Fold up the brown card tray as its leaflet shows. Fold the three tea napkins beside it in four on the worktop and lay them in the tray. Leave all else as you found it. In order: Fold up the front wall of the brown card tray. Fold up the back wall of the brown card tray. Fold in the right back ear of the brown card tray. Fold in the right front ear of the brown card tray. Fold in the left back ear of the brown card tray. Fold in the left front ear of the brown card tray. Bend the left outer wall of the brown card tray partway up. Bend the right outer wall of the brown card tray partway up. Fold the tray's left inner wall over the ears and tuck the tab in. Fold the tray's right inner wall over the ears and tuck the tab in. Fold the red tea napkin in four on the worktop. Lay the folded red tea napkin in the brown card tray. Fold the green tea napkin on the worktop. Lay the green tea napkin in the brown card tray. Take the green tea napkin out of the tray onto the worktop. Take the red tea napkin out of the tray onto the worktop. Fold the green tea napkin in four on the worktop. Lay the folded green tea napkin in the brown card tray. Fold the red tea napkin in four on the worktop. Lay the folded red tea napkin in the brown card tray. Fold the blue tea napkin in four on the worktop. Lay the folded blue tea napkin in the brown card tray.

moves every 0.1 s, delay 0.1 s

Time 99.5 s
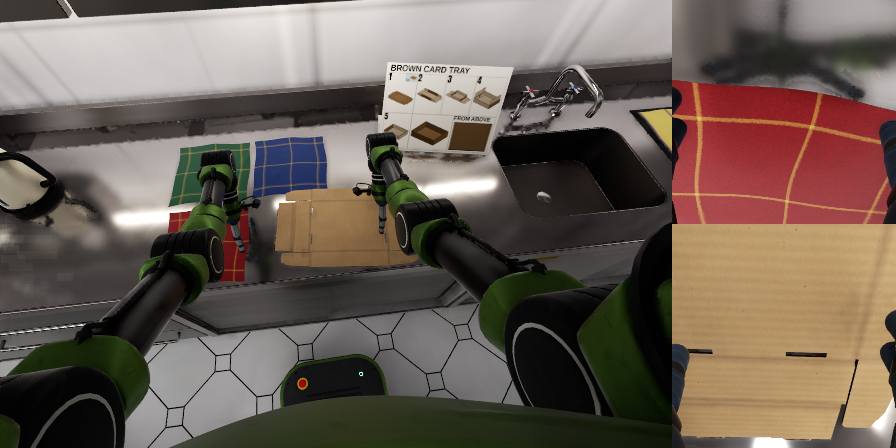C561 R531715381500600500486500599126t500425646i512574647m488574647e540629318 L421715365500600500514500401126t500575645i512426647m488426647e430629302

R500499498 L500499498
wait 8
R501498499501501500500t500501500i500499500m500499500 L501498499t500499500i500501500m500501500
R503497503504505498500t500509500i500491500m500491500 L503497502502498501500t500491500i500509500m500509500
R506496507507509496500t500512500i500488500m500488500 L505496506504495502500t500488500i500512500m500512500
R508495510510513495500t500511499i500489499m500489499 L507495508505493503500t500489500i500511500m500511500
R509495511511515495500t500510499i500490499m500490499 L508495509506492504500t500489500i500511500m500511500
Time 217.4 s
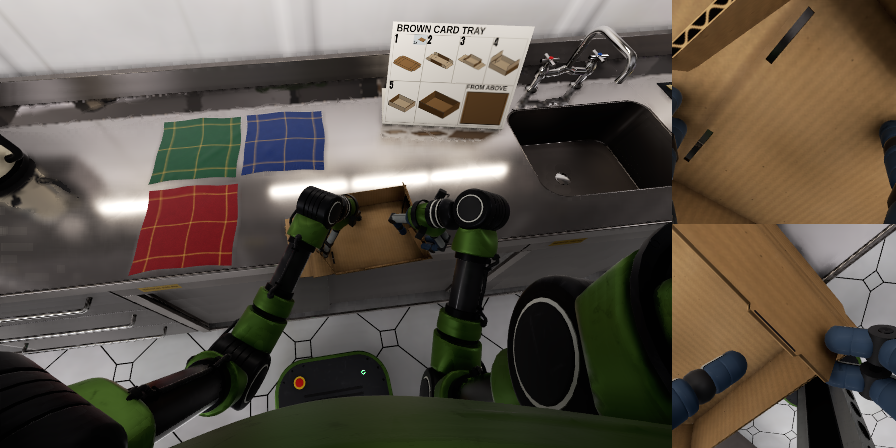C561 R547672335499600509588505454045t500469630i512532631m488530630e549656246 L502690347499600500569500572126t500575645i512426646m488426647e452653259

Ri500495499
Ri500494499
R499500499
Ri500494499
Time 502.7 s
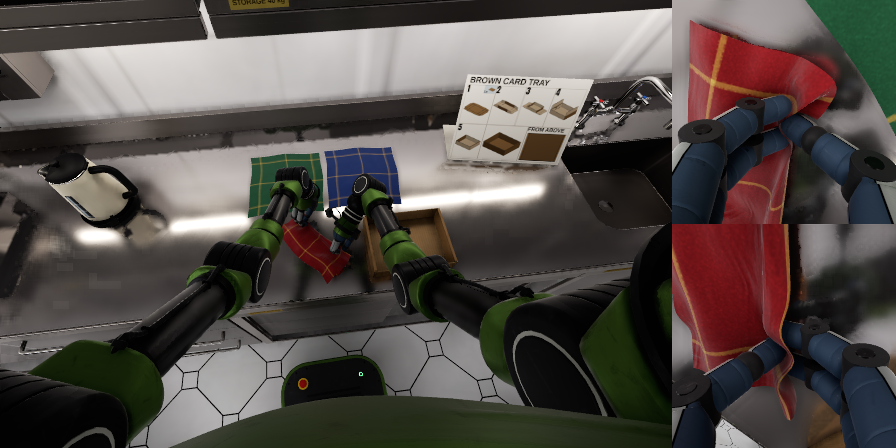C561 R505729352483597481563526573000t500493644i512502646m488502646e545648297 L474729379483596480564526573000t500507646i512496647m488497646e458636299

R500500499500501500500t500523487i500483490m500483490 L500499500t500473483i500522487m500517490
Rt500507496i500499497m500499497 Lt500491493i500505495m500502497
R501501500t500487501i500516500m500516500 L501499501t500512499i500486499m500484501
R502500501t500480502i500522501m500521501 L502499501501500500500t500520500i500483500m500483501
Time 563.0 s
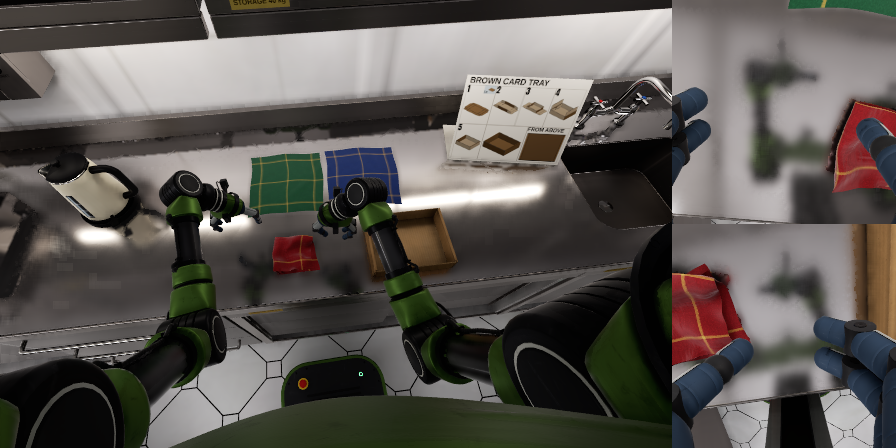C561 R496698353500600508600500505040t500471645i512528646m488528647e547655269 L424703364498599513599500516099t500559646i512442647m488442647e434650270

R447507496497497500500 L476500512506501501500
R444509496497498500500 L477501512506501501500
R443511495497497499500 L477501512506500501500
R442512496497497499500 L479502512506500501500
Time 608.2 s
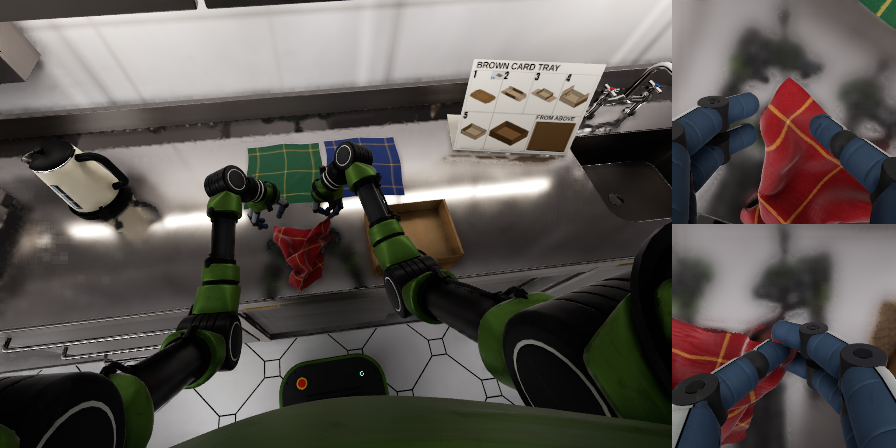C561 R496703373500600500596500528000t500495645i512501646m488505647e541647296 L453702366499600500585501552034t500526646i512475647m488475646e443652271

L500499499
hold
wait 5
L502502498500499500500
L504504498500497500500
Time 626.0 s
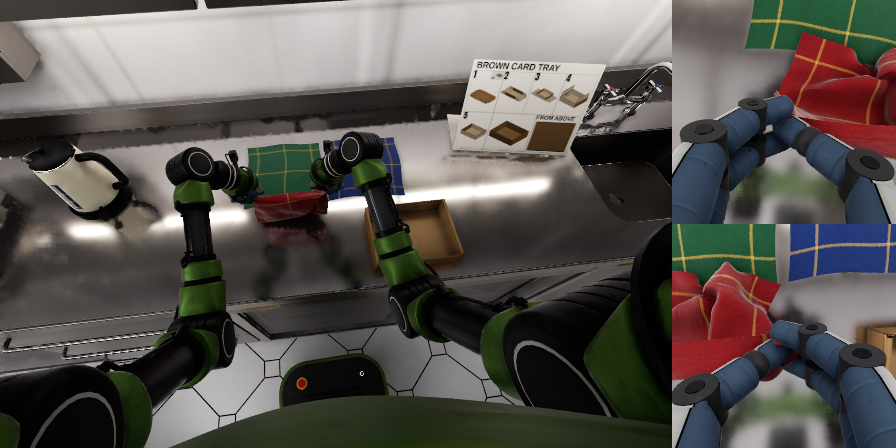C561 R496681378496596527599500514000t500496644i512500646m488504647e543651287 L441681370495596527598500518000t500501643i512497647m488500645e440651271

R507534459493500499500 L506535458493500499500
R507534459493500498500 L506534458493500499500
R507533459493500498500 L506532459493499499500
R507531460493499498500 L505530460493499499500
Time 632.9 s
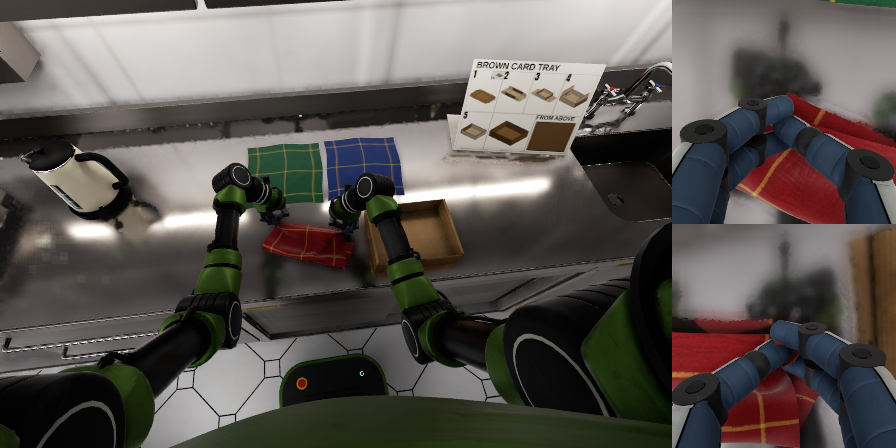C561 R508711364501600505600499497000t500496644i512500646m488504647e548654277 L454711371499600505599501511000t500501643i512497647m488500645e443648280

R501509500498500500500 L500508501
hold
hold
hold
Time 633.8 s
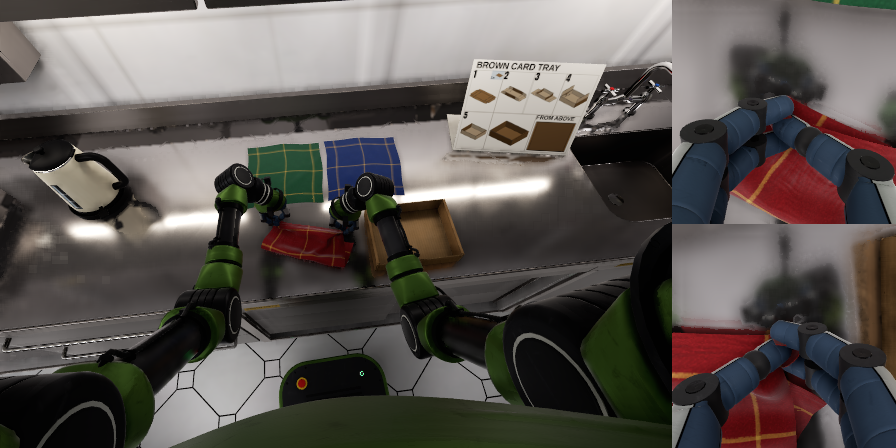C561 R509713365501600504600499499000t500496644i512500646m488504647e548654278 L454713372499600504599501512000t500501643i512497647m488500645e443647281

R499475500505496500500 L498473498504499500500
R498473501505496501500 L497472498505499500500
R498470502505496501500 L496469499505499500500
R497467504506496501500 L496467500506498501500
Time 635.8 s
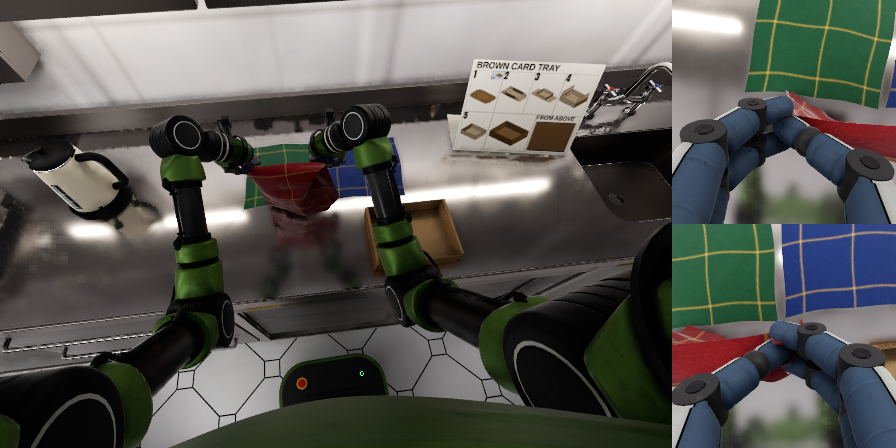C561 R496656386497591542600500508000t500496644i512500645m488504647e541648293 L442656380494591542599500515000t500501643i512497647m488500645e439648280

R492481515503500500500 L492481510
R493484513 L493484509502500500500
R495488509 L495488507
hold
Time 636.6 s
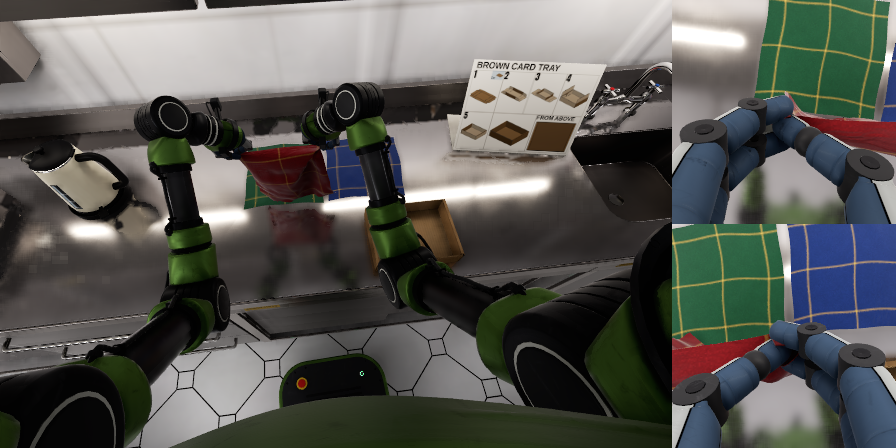C561 R493649393497589545600500508000t500496644i512500645m488504647e538644299 L439648385494589544599499514000t500501643i512497647m488500645e437644285

hold
hold
hold
hold
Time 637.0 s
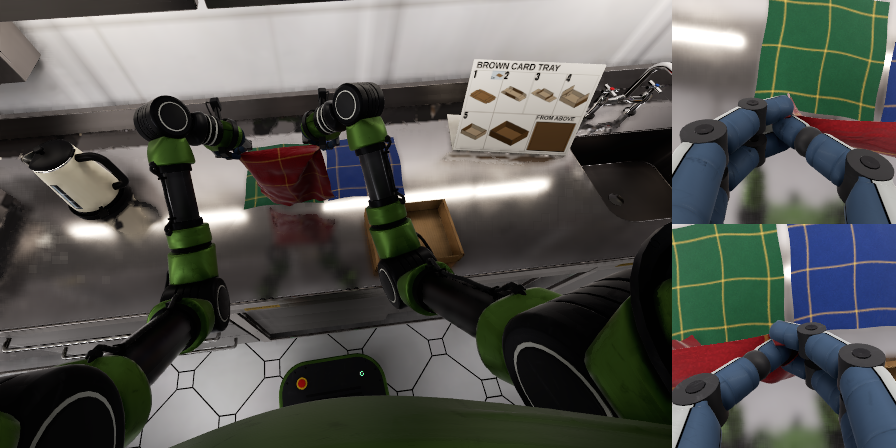C561 R493649393497589545600500508000t500496644i512500645m488504647e538644300 L439648385494589544599499514000t500501643i512497647m488500645e437644285

hold
hold
hold
hold
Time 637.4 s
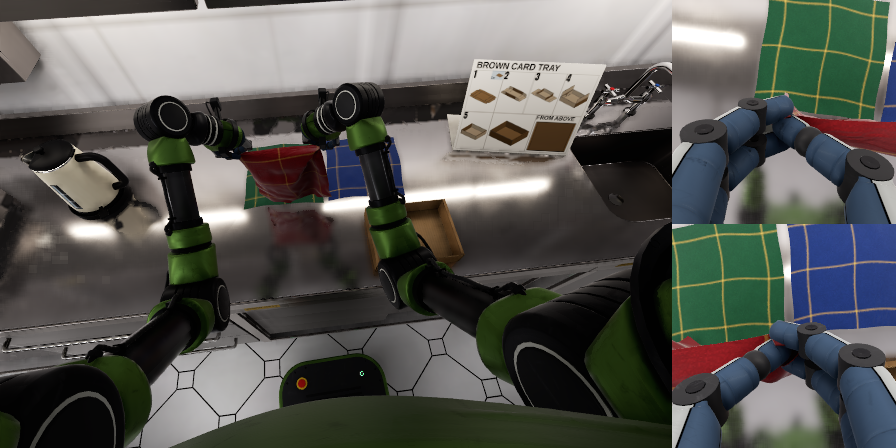C561 R493649393497589545600500508000t500496644i512500645m488504647e538644300 L439648385494589544599499514000t500501643i512497647m488500645e437644285

R500504497 L500504497
R500508496 L500508496
R501512494499500500500 L500512494499500501500
R501513493 L501514493
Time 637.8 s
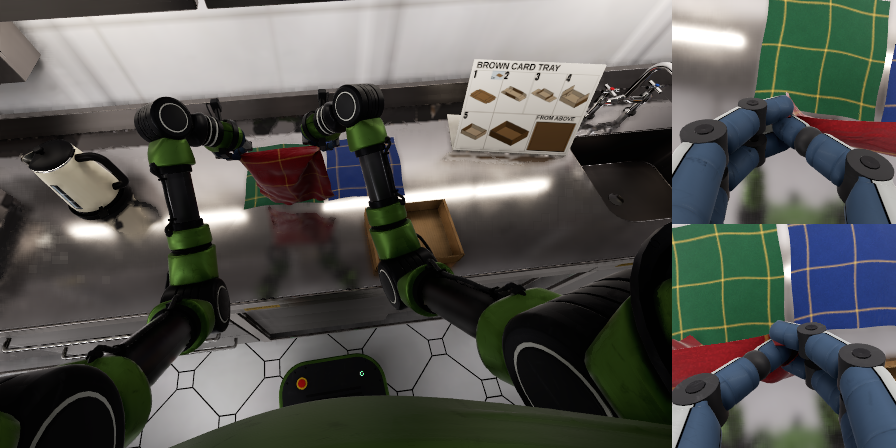C561 R493650392497589545600500508000t500496644i512500645m488504647e538644299 L439649384494589544599499514000t500501643i512497647m488500645e437645284

R501515492499500500500 L501515491
R501516490499500500500 L501516490499500500500
R501518488498500500500 L501517489499500500500
R502518487498500500500 L501519487498500500500
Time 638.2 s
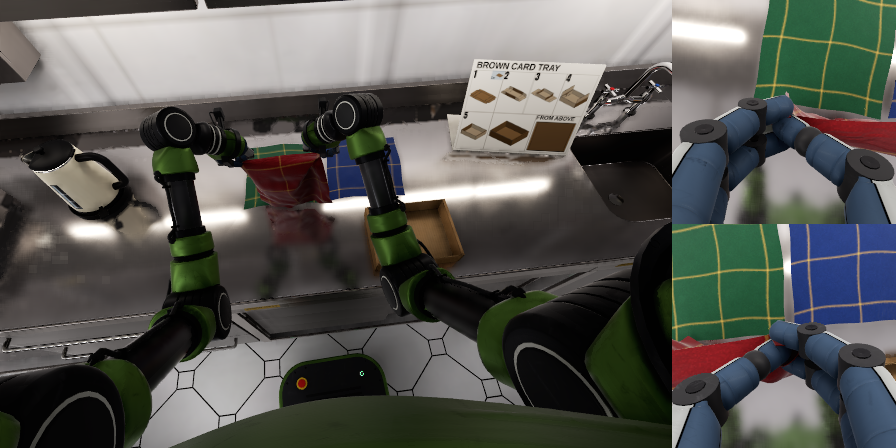C561 R493654390497590544600500508000t500496644i512500645m488504647e539646296 L439654382493590543599500514000t500501643i512497647m488500645e438647281

R502520484497500500500 L502520484498500500500
R502522481 L502522481497500500500
R503523477497500500500 L502523477497500500500
R503525473497500500500 L503525473497500500500
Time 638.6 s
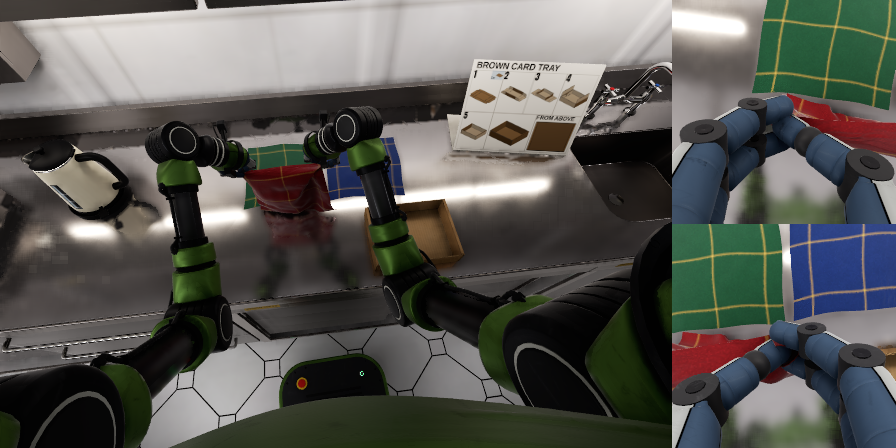C561 R493660386497591541600500508000t500496644i512500645m488504647e540648292 L439660378494591541599500514000t500501643i512497647m488500645e439649276

R504526469496500500500 L503526469496500499500
R504527466496500500500 L504527465496500499500
R505528463496500499500 L504527463496500499500
R505527462496500499500 L505527462495500499500
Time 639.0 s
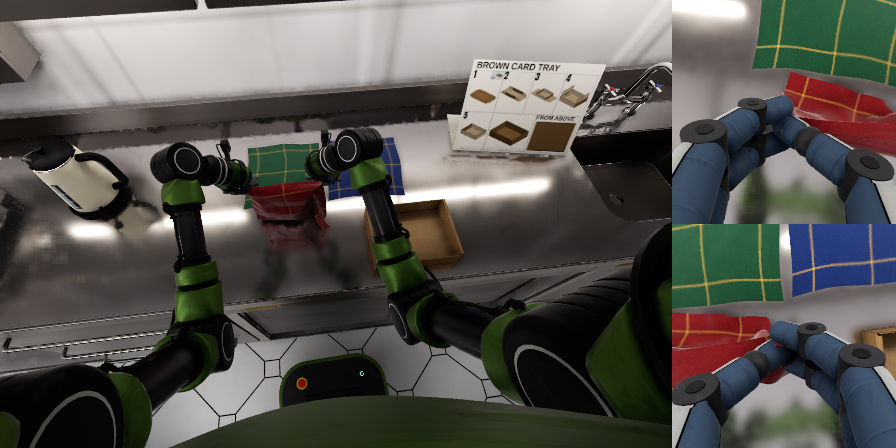C561 R494669378497592538600501508000t500496644i512500645m488504647e543652284 L440669370494592538599500514000t500501643i512497647m488500645e440652268

R505527461495500499500 L505526462495500500500
R505525462495500500500 L504526462495500500500
R505525463495500500500 L504525463495500500500
R505523464495500500500 L504524464495500499500
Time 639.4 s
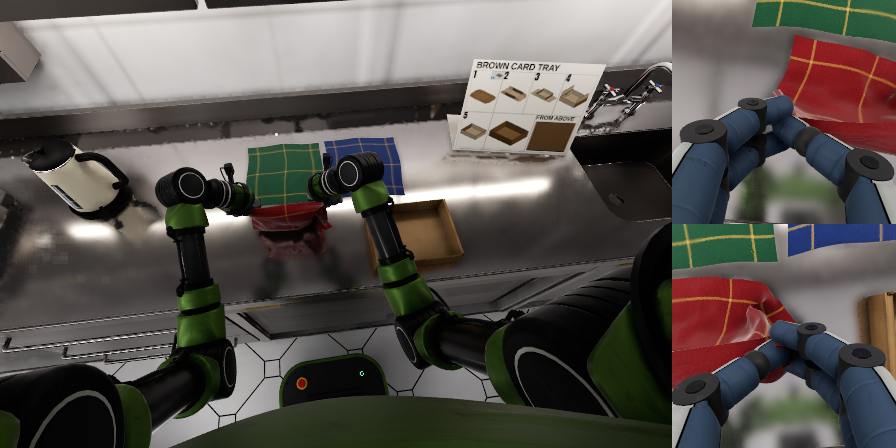C561 R495677366497594533600500508000t500496644i512500646m488504647e546655274 L442677358495594533599500514000t500501643i512497647m488500645e442655258

R505522465495500500500 L504522465495500499500
R504521466495500499500 L504521466495500499500
R504519467495500499500 L504519467495500499500
R504518469495500499500 L504518469496500500500
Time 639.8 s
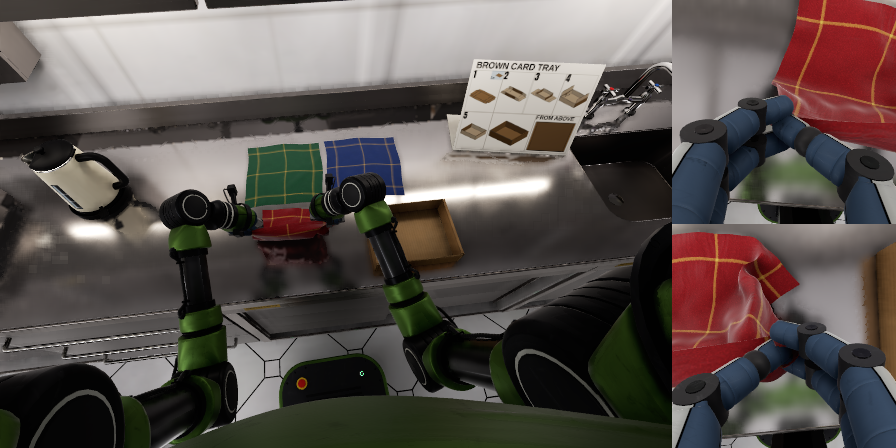C561 R497685355497596529600500507000t500496644i512500646m488504647e550657265 L443685347496596528599500514000t500501643i512497647m488500645e444657248

R504517471496500500500 L503516471496500500500
R504515472496500500500 L503515472496500500500
R504514473496500500500 L503513474496499499500
R503512475 L503512475496499499500
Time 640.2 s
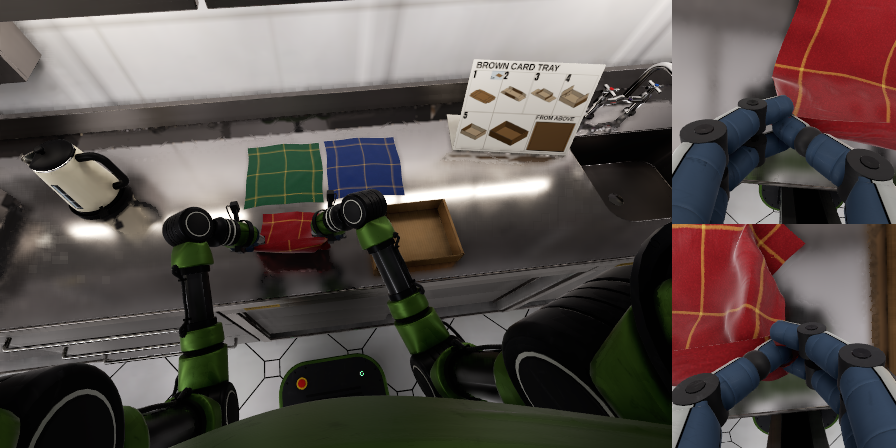C561 R498690346498597524600500507000t500496644i512500646m488504647e553657259 L444690338496597524599500514000t500501643i512497647m488500645e445657240

R503511477497500500500 L503512477
R503510478497500500500 L502511478497500500500
R503510479496499500500 L502510479497500500500
R503509481 L502508481497500500500
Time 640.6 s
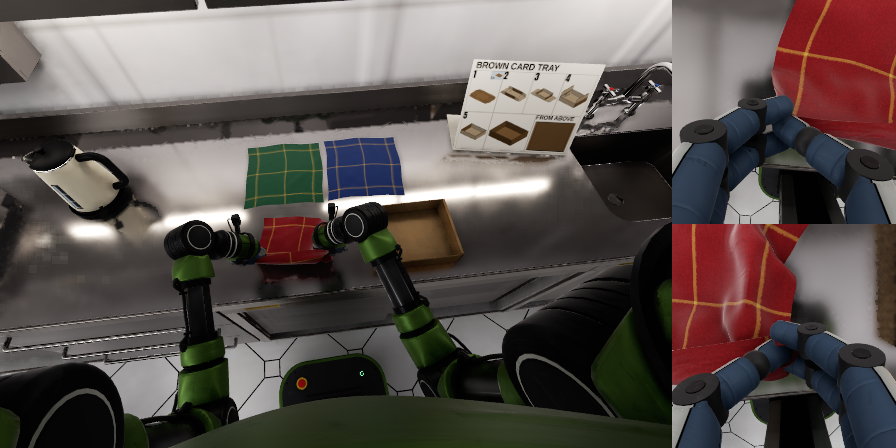C561 R498694339498598521600500507000t500496644i512500646m488504647e555657253 L444694331497598520599500515000t500501643i512497647m488500645e446657234

R502506486 L502506486
R502503492499500500500
L501501496
hold
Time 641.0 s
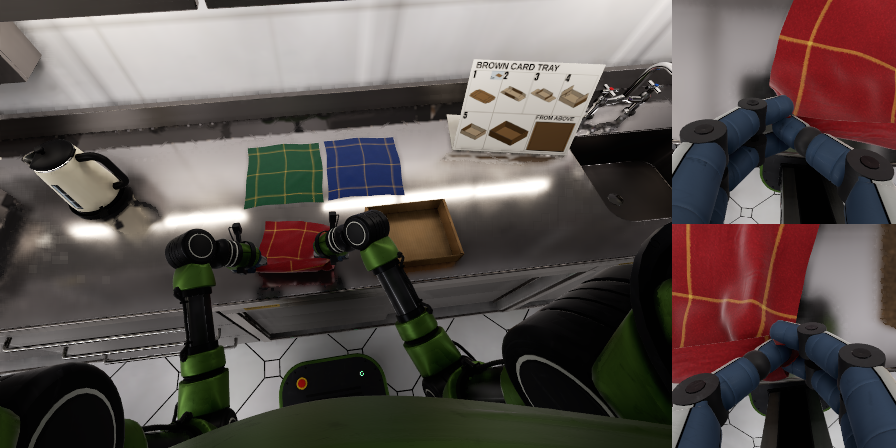C561 R499696334498598518600501508000t500496644i512500646m488504647e557657250 L445696326497598518599500515000t500501643i512497647m488500645e447657231

hold
hold
R501500500 L501499502499501500500
R502501500499501499500 L501499506
R503502501 L502500511
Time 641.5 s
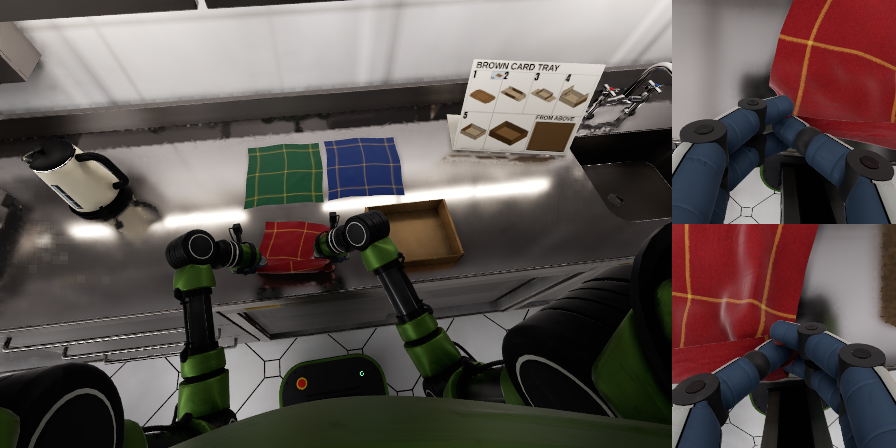C561 R499697334498598518600501508000t500496644i512500646m488504647e557657250 L445696326497598518599500515000t500501643i512497647m488500645e447657231

R504503502499502499500 L502500513
R504504503 L503501514499500499500
R504504504499502500500 L503501515499501499500
R504504505499502500500 L503501516498501499500
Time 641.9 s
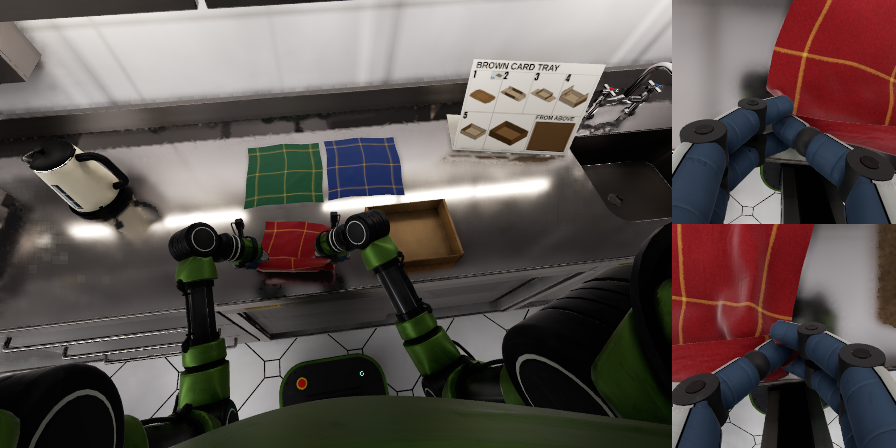C561 R500698335499599517600500506000t500496644i512500646m488504647e557657251 L446697330497599517599500514000t500501643i512497647m488500645e446657235

R505505506498502500500 L503502518
R505506508498502500500 L503502519498501500500
R505506509498502499500 L504503521
R505507510498503499500 L504504523498501500500
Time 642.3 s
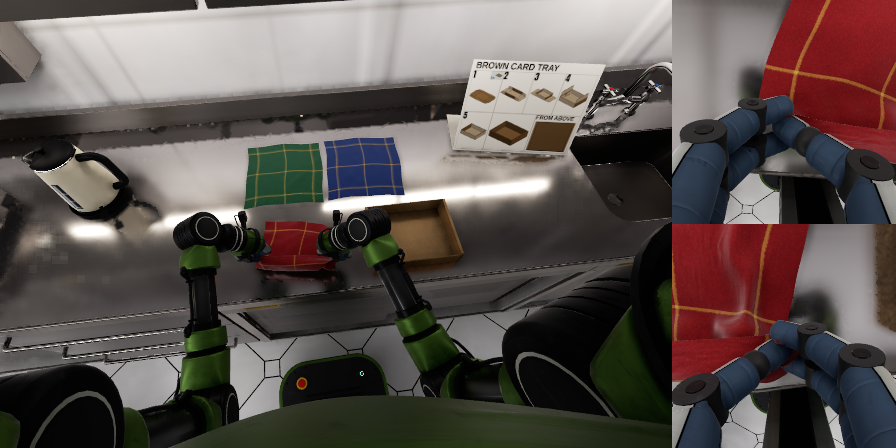C561 R501699337499599515600500504000t500496644i512500646m488504647e556657252 L447697336498599515599500513000t500501643i512497647m488500645e445657241

R505507511498503499500 L504505524498501500500
R504508514498503500500 L504507526498501500500
R504509517498503500500 L504509527498501500500
R504509520498503500500 L504511527498501500500
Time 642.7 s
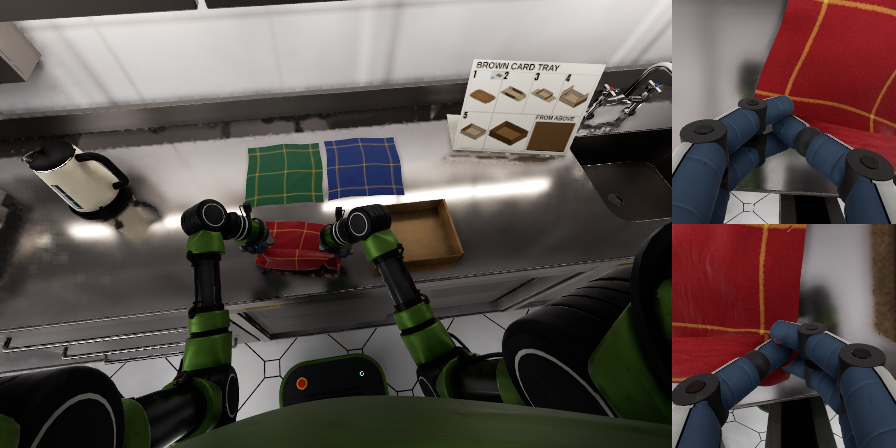C561 R502702340500599513600499501000t500496644i512500646m488504647e555657255 L448699343498599512599500512000t500501643i512497647m488500645e444657249

R504510521498503500500 L503512527498501500500
R503510522498502500500 L503513527498501499500
R503510521498502500500 L503513526498501499500
R503509520498501500500 L503512524498500499500
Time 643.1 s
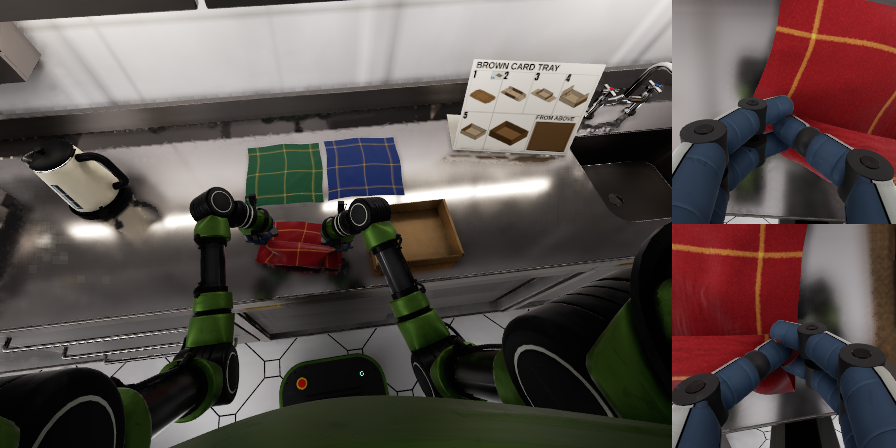C561 R503705347501599510600500498000t500496644i512500646m488504647e552657260 L449703352499600510599500511000t500501643i512497647m488500645e443655259

R503509518498501500500 L503512522498500500500
R503509516498500500500 L503511520498500500500
R503509514498500500500 L503511519498500500500
R503509513498500500500 L502510517
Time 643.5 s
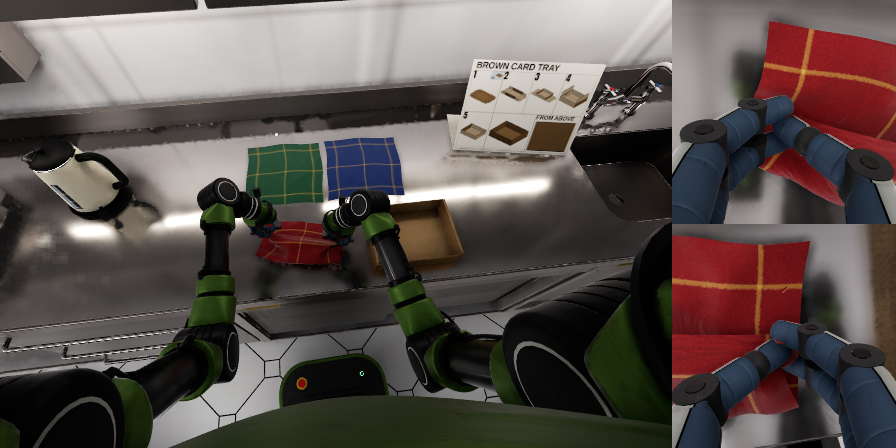C561 R504708353501600508600500497000t500496644i512500646m488504647e550656266 L450707359499600507599500511000t500501643i512497647m488500645e442653267

R502508512498500500500 L502510515498500500500
R501508511498500500500 L501509514
R501507510498500500500 L501509512498500500500
R502507510498500500500 L501508512
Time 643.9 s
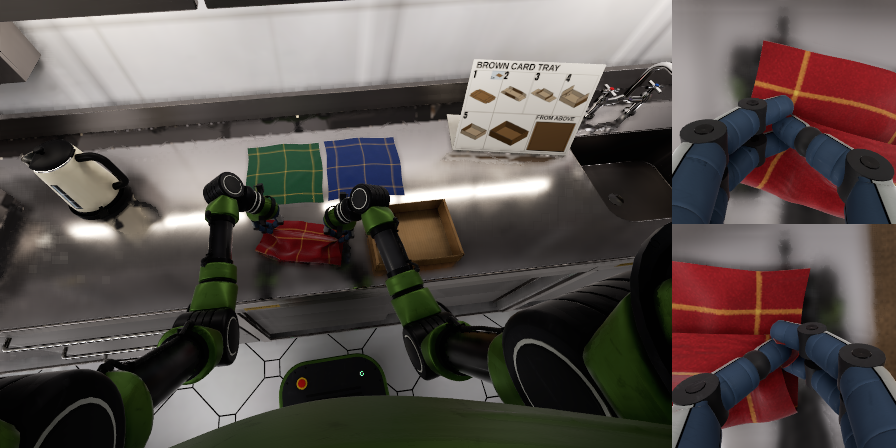C561 R505711357501600505600500497000t500496644i512500646m488504647e549656271 L451711364500600505599500511000t500501643i512497647m488500645e442651273

R502506509 L501507510499500500500
R502504506499500500500 L501505507
hold
hold
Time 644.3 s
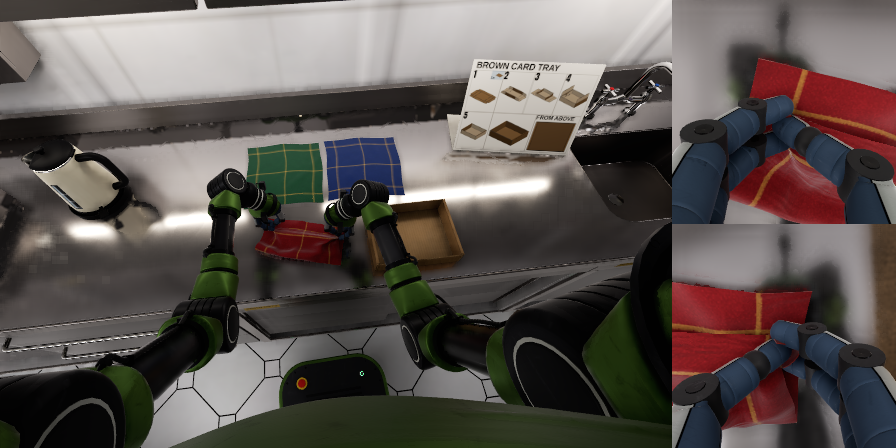C561 R505713360501600504600500497000t500496644i512500646m488504647e548655275 L451713367500600503599500511000t500501643i512497647m488500645e442649278

hold
hold
hold
hold
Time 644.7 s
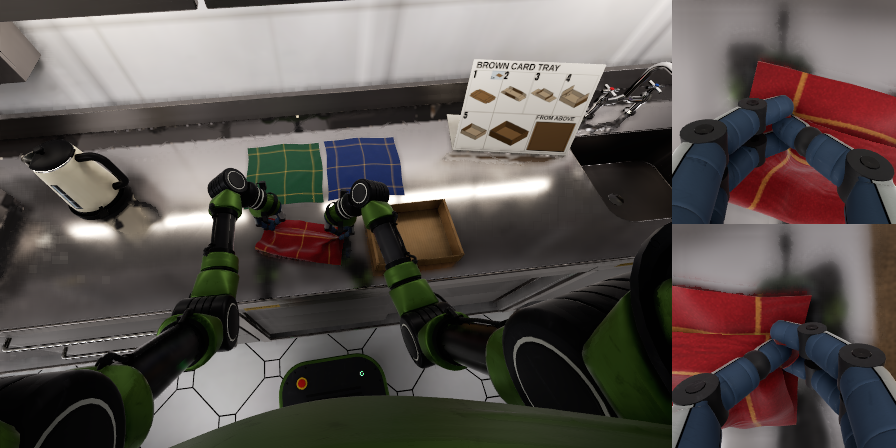C561 R505713360500600503600500497000t500496644i512500646m488504647e548655275 L451714368500600503599500510000t500501643i512497647m488500645e442648278

R500500501 L500499502
R501500503 L500499504
R501500506 L501499507
R501500508 L501500509
R501500509 L501501510
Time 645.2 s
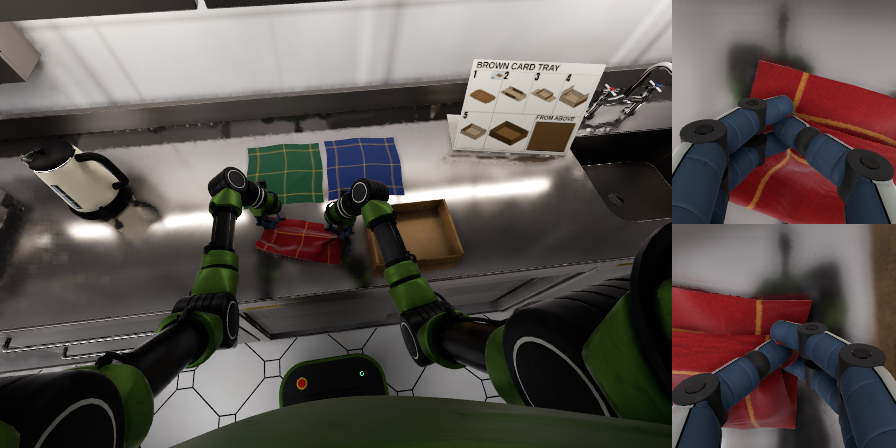C561 R505714361501600503600500497000t500496644i512500646m488504647e548655276 L451713369500600503599500511000t500501643i512497647m488500645e442648280

R501500510 L501500510
R502500508 L501500509
R502500507 L501500508
hold
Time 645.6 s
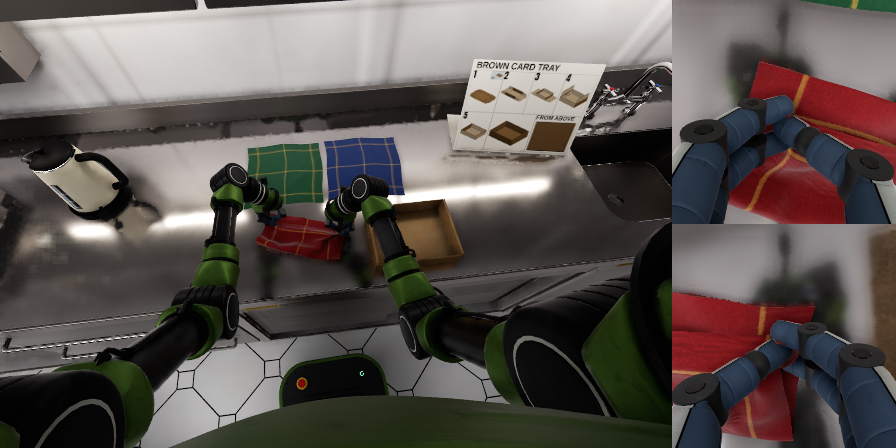C561 R505714364501600503600500497000t500496644i512500646m488504647e547654279 L452714372500600503599500511000t500501643i512497647m488500645e442646283

R501499502
hold
hold
hold
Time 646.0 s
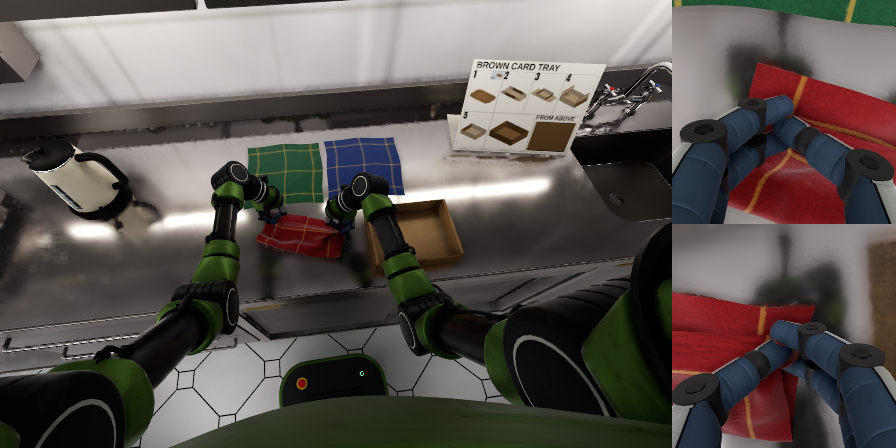C561 R506714366500600503600500497000t500496644i512500646m488504647e547653280 L452714374500600503599500511000t500501643i512497647m488500645e442645285

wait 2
Rt500526483i500482488m500477486 Lt500478485i500523486m500516490
R500499499t500511492i500495495m500490493 L499498499t500492493i500508493m500503496
R500498499t500491499i500513499m500510498 Lt500514501i500488499m500485501
Rt500480502i500520501m500519500 L498497499t500521503i500482500m500479502
R500497499t500477503i500521502m500520501 L497497499t500526504i500479501m500480503
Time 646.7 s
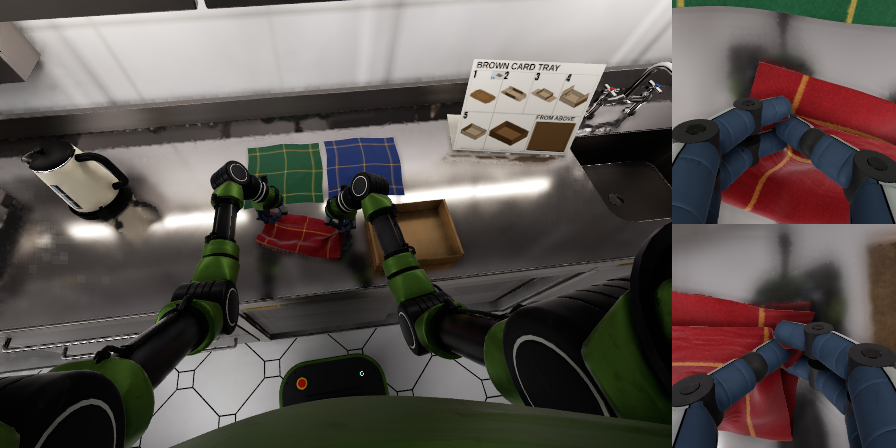C561 R506714366501600503600500497000t500493643i512506645m488508645e547653280 L452714374500600503599500511000t500507643i512493645m488493644e441645285

R499496499t500485502i500515502 L497496499t500517502i500484501m500487502
R499495499t500495500i500506500m500505500 L497496499t500507500i500492500m500493500
R499495499 L497495499t500501500m500497500
R499494500t500501500m500499500 L497494499t500499500
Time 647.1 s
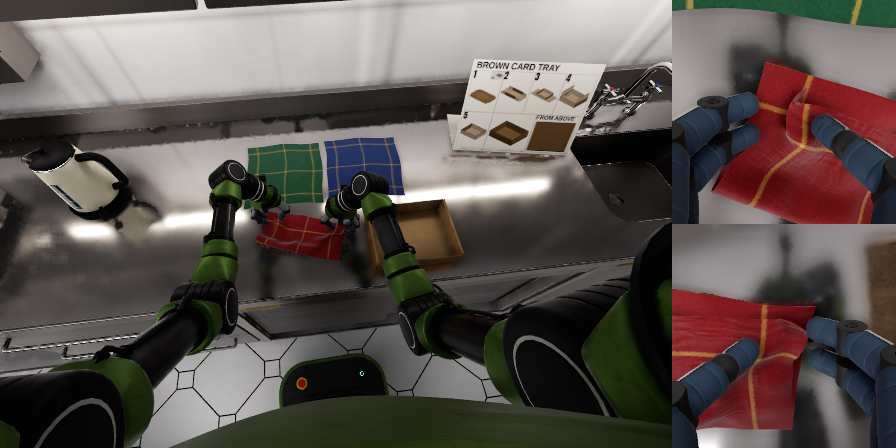C561 R505713366501600503600500497032t500475645i512523646m488524647e547653280 L451713374500600503599500511035t500527646i512475646m488476647e441645285

R499493500t500501500 L497492499
R499489500 L498489499
R500486500 L499486500
R500480501 L500481501
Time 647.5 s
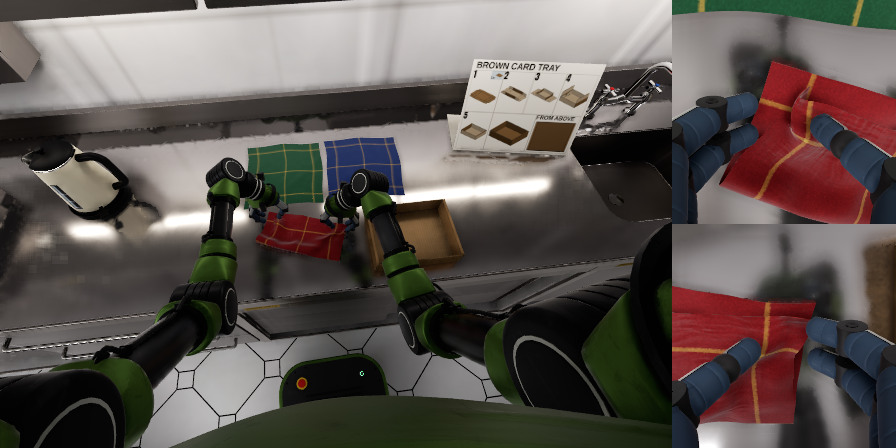C561 R505711366501600503600500497030t500476645i512523646m488523646e547653280 L450711374500600503599500510034t500527646i512475646m488475647e441645285

R500476501 L500476501
R500472502 L500471502
R500470502 L500469502
R500470502 L500470502
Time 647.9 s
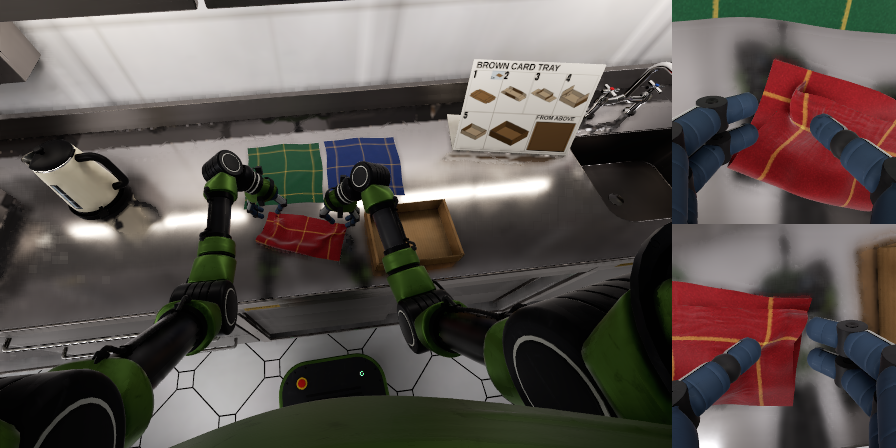C561 R505705366500600503600500497030t500476645i512523646m488523646e547653281 L450705375500600503599500511034t500527646i512475646m488475647e441645285

R500473502 L500473501
R500478501 L500479501
R500485501 L500484500
R500491500
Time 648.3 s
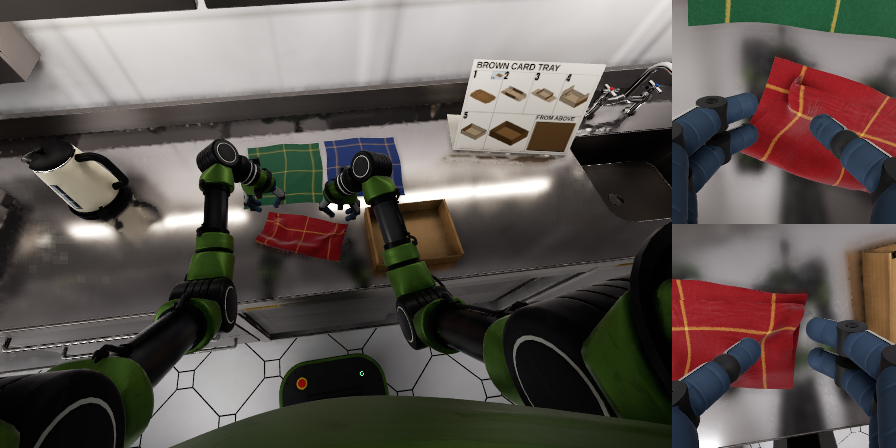C561 R505695367500600503600500497030t500476645i512523646m488523646e546653282 L450696376500600503599500511034t500527646i512475646m488475647e441645285

hold
hold
hold
hold
R492500496500501500500t500491500i500509500m500509500 L494499499t500508500i500492500m500491500
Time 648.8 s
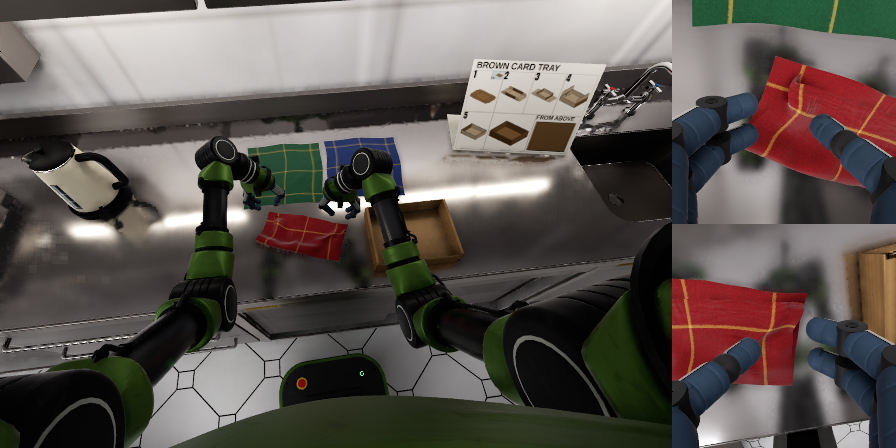C561 R505694368501600503600500497030t500476645i512523646m488523646e546652283 L450694376500600503599500511034t500527646i512475646m488475647e441644286

R483500493500502500500t500486500i500514500m500514500 L488498499501500500500t500513500i500487500m500487500
R475501490499503500500 L481498498i500489500
R470503489499503500500i500507500 L477498498502500500500
R468505488499504500500 L473498497m500497500
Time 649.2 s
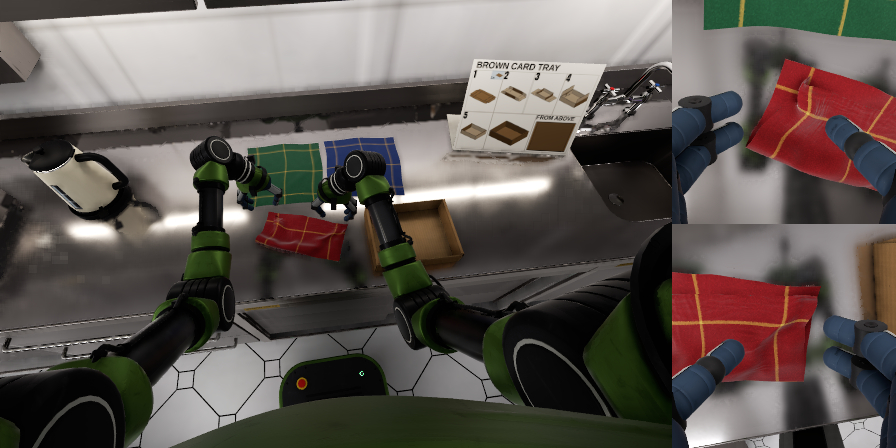C561 R500694366501600503600499495055t500463645i512535646m488535647e545653283 L446694376500600504599500511057t500538646i512463646m488464647e439644286

R466507488499504500500 L471498498502500500500
R465509488499505500500 L467498498502500500500
R465511488499505501500 L465498498503500501500
R465515488499505501500 L463497497503499501500
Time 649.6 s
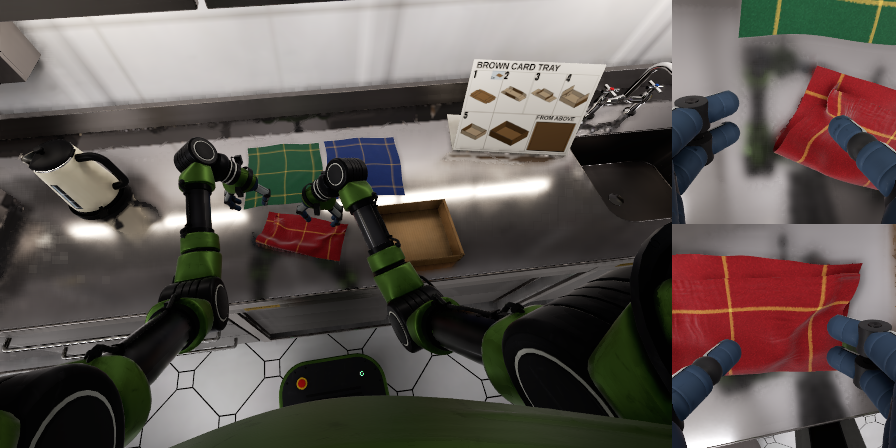C561 R490697363501600501600499491058t500462645i512537646m488537646e543652282 L437693375500600506599500510060t500539646i512462646m488462647e437644285

R466520488499505501500 L461497497503499501500
R469524489499505500500 L461497497503500500500
R474527491500504500500 L462497497503500500500
R483526494500503500500 L464497498
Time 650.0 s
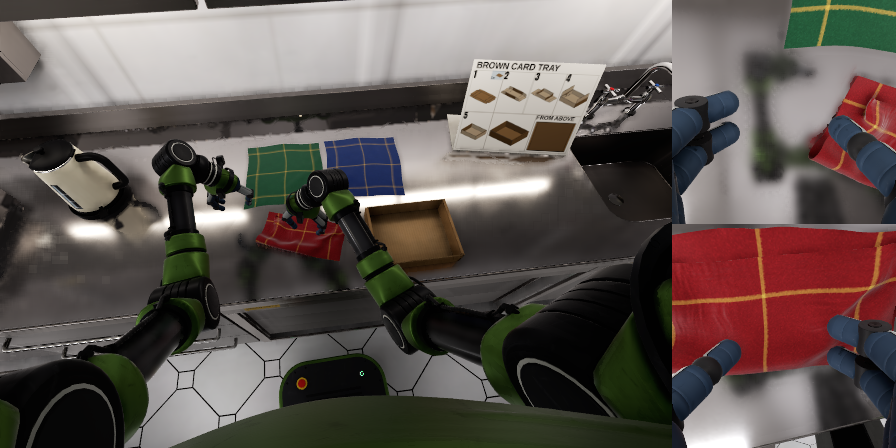C561 R479703359501600500599499485058t500462645i512537646m488537646e540652282 L425693375499600509599500511060t500539646i512462646m488462647e433644285

R491524497 L467498498502500501500
R497520498 L471498498502500501500
R500517499 L474498497502500501500
R501515499 L476497498
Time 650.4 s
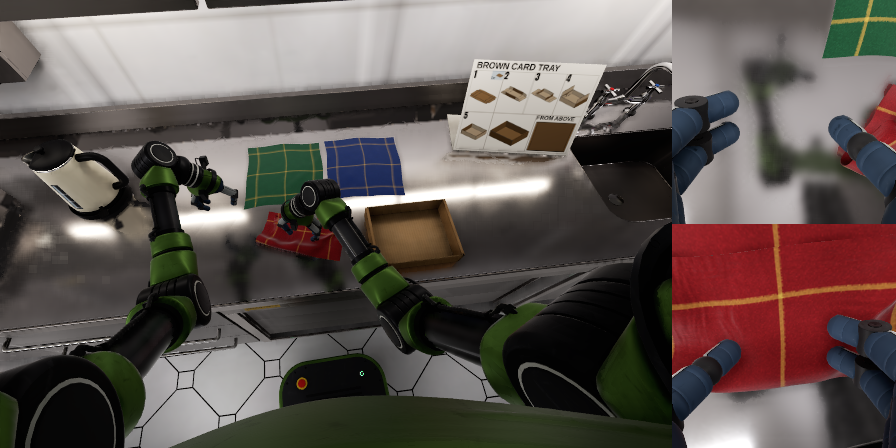C561 R476711359501600500599499483058t500462645i512537646m488537646e538652282 L414692375499599512599500511060t500539646i512462646m488462647e429643285

R501513499 L479497498502500500500
L486498499
hold
L498499499
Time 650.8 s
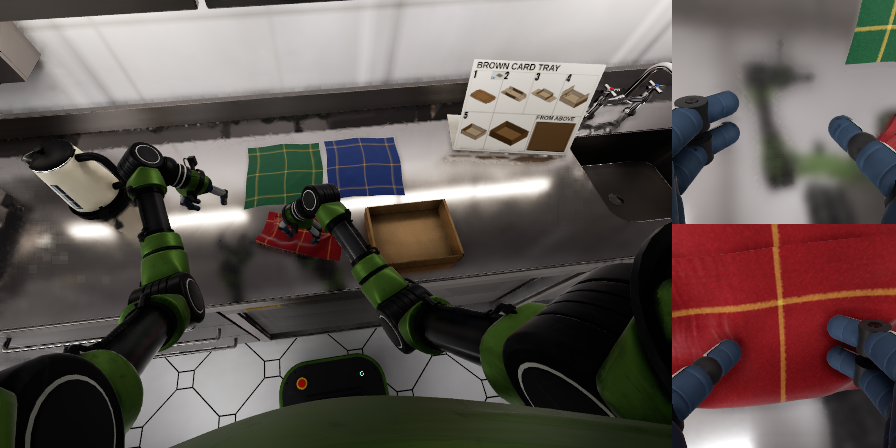C561 R476715359501600500599499483058t500462645i512537646m488537646e538652282 L408692374499599513599499511060t500539646i512462646m488462647e425642285

hold
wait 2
R501500499
R501501499
R501502499
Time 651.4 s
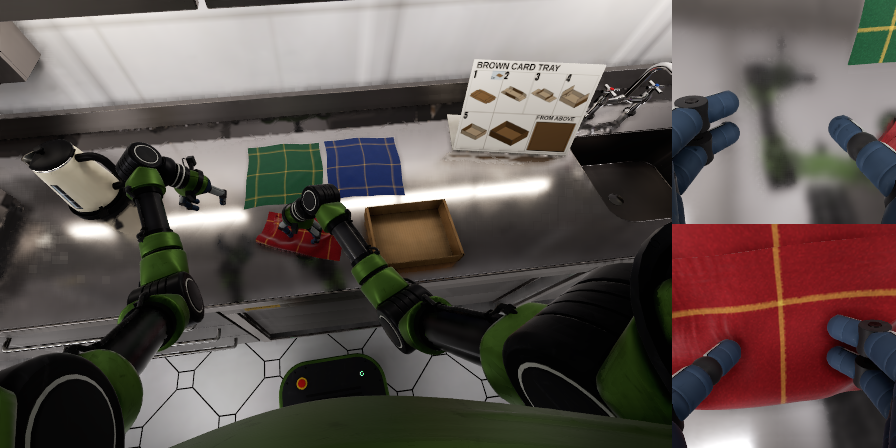C561 R476715359501600500599499483058t500462645i512537646m488537646e538652282 L407692374499599514599499511060t500539646i512462646m488462647e425642286

R501503499
hold
hold
hold
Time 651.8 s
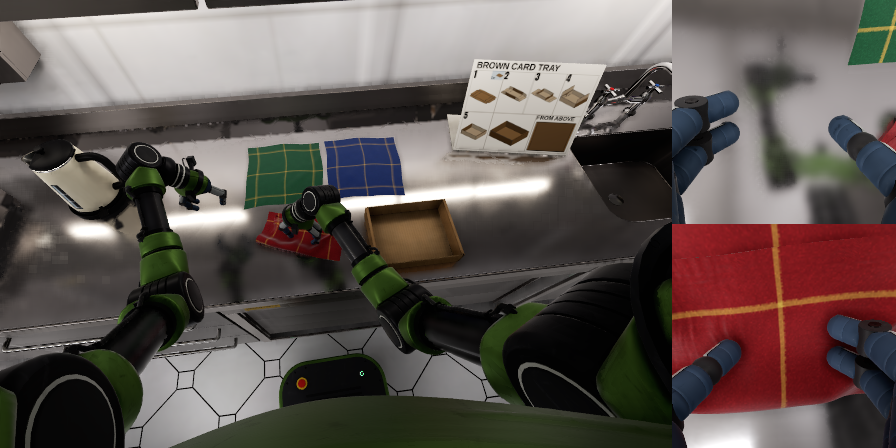C561 R476716359501600500599499483058t500462645i512537646m488537646e538652282 L407692374499599513599499511060t500539646i512462646m488462647e425642286

hold
R501501499
R501502499
R501503499
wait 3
R501502499
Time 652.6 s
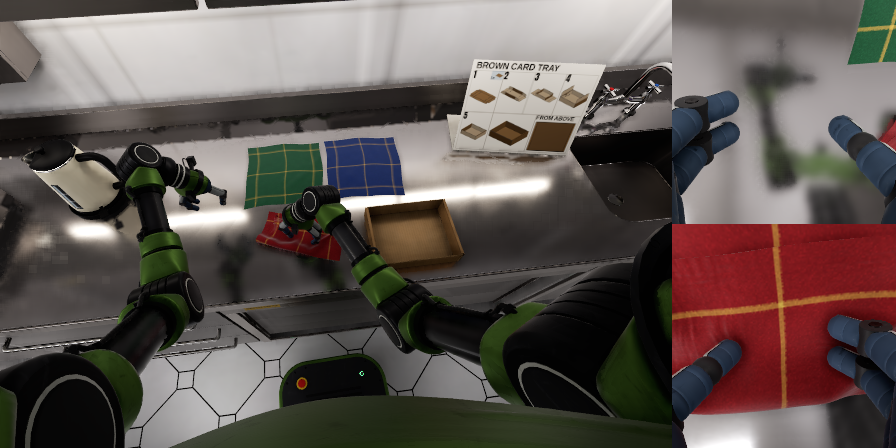C561 R475716359501600500599499483058t500462645i512537646m488537646e538652282 L407692375499599514599499511060t500539646i512462646m488462647e425642286

Rt500499501
hold
Ri500500501
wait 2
Rt500505500i500495500m500495500
hold
Rt500505500i500495500m500495500
Rt500505500i500495500m500495500
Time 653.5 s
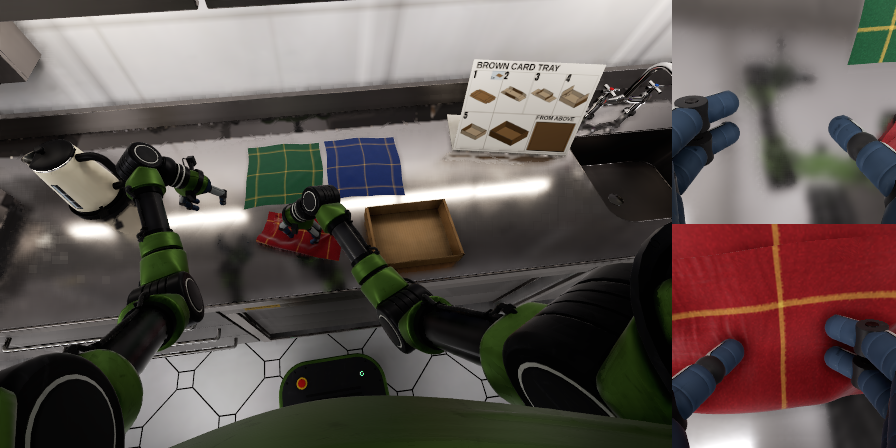C561 R475716359500600500599500483052t500465646i512534647m488534646e538652282 L407692375499599514599499511060t500539646i512462646m488462647e425642286

R502502498t500505500i500495500m500495500
Rt500505500i500495500m500495500
Rt500505500i500495500m500495500
Rt500505500i500495500m500495500
